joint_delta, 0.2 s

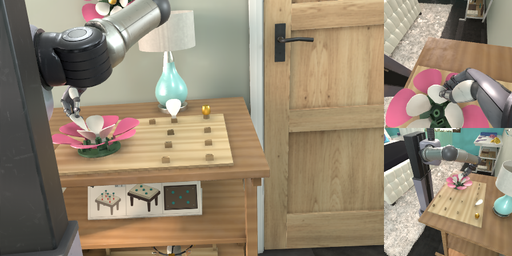R joints 113 34 56 101 -43 -68 -7, 405 -41 913, -70 -26 -67, 23 80 -55, 0, tips 12 34 105, 17 46 105, 4 46 106, -10 42 102. Torso joints 747. Base. Camera -649 -340 1237, 94 -3 -35, -6 -100 -7

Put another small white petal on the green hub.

R484505509499488500500500t500509497i500495498m500497499r500500500
